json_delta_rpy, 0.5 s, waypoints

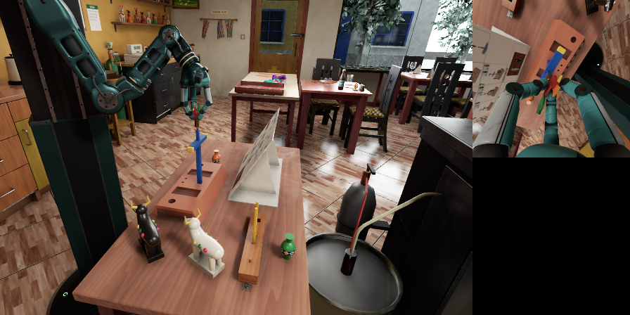R 204 358 307, 12 -6 -99, -70 -71 -4, 2, tips 0 -13 152, 7 4 151, -5 3 151. Base. Camera 980 38 558, -76 48 -44, 52 86 3

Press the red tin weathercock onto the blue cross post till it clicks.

{"arm": {"position": {"x": 0.1, "y": -0.2, "z": -0.6}, "rotation": {"roll": 0.2, "pitch": -0.2, "yaw": 0.0}, "grip": 0.00, "thumb": {"thumb_x": 0.0, "thumb_y": 11.1, "thumb_z": -6.2}, "index": {"index_x": -14.0, "index_y": -8.0, "index_z": -10.0}, "middle": {"middle_x": 14.1, "middle_y": -8.1, "middle_z": -10.1}}, "base": {"forward": -0.2, "left": 0.0, "turn_left": 0.0}}
